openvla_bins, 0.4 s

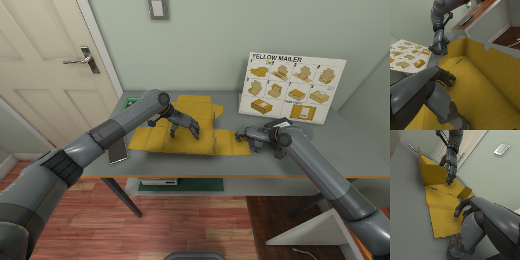R 224 64 694, -17 55 82, -71 -64 29, 26, tips 14 16 108, 26 74 109, 6 44 75, -13 40 67. L -47 25 717, 4 66 75, -100 0 5, 95, tips 17 9 122, 29 -107 123, 6 -98 126, -18 -107 121. Base. Head 0 47. Camera 556, 0 -69 -73

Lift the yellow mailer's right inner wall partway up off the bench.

127 123 122 158 104 150 31 130 129 127 128 128 128 128 128 128 128 128 128 128 128 128 128 128 127 255 128 128 128 128 128 128 128 123 126 128 128 128 128 128 128 128 128
